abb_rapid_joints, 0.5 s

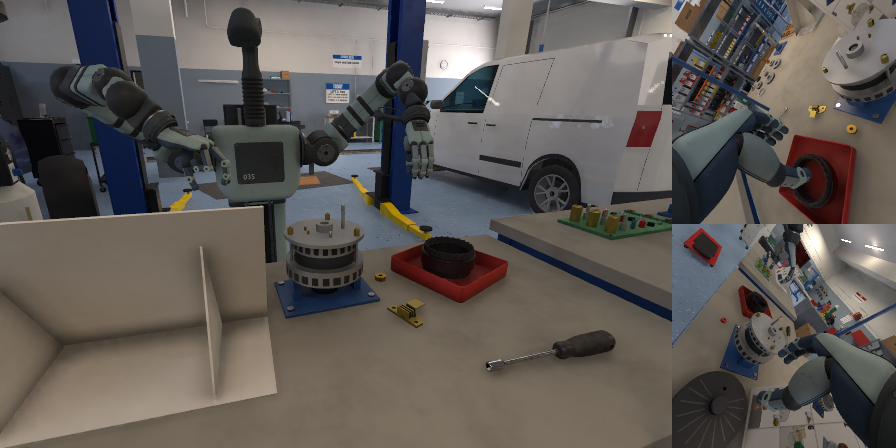R joints 149 48 43 106 21 -36 -72, 482 -138 243, 10 20 -97, 40 89 22, 53, tips 13 7 104, 20 72 105, 6 72 106, -8 34 55. L joints 168 46 23 104 43 -25 -51, 497 309 244, 1 -1 -100, -97 25 -1, 55, tips 12 -5 104, 18 -73 105, 4 -73 105, -11 -74 102. Torso joints 621. Base. Camera 1186 -104 384, -90 29 -33, 31 95 1
T_ROB_R: MoveAbsJ [149.4,47.9,43.0,106.1,20.8,-36.2,-72.5], vmax, fine, tool0;
T_ROB_R: g_MoveTo 53.1;
T_ROB_R: Set_thumb [12.8,6.6,104.3];
T_ROB_R: Set_index [19.9,72.3,105.4];
T_ROB_R: Set_middle [5.5,72.3,105.6];
T_ROB_R: Set_ring [-8.3,33.9,55.2];
T_ROB_L: MoveAbsJ [168.1,46.2,22.9,103.8,43.3,-25.1,-51.1], vmax, fine, tool0;
T_ROB_L: g_MoveTo 55.2;
T_ROB_L: Set_thumb [12.4,-5.5,104.2];
T_ROB_L: Set_index [17.8,-73.3,105.1];
T_ROB_L: Set_middle [3.6,-73.3,105.1];
T_ROB_L: Set_ring [-10.5,-74.0,102.2];
Set_torso [621.1];
Set_base [0.0,0.0,0.0];

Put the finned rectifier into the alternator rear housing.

T_ROB_R: MoveAbsJ [149.8,48.1,43.0,106.5,20.9,-36.1,-72.4], vmax, fine, tool0;
T_ROB_R: g_MoveTo 53.5;
T_ROB_R: Set_thumb [12.8,6.8,104.3];
T_ROB_R: Set_index [19.9,72.7,105.4];
T_ROB_R: Set_middle [5.1,72.4,105.1];
T_ROB_R: Set_ring [-8.8,33.6,54.5];
T_ROB_L: MoveAbsJ [168.5,46.4,22.7,104.1,43.5,-25.1,-51.1], vmax, fine, tool0;
T_ROB_L: g_MoveTo 55.3;
T_ROB_L: Set_thumb [12.5,-5.4,104.2];
T_ROB_L: Set_index [17.8,-73.4,105.1];
T_ROB_L: Set_middle [3.6,-73.4,105.1];
T_ROB_L: Set_ring [-10.5,-74.3,102.2];
Set_base [1.5,0.7,0.0];
